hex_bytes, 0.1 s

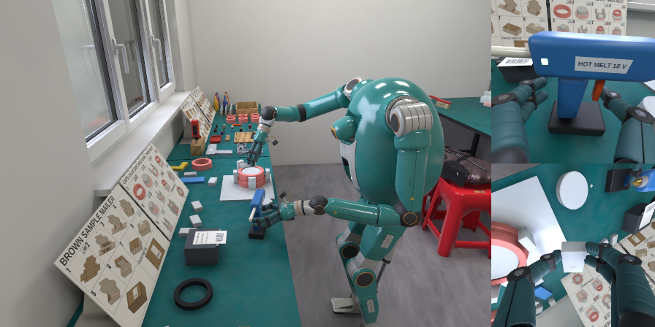R 9 576 1382, -35 87 -36, -23 -45 -87, 32, tips 0 -24 145, 12 26 146, -12 24 147. L 22 675 1087, -95 26 19, 20 0 98, 77, tips 0 48 146, 12 -47 147, -12 -47 147. Base. Camera 761, -2 39 92, 100 4 0

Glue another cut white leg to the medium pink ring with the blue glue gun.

7A17CD7FF7687DE9FDDDC80080080080080080080080080080080080080080080068B800800800800800800800800800800800800
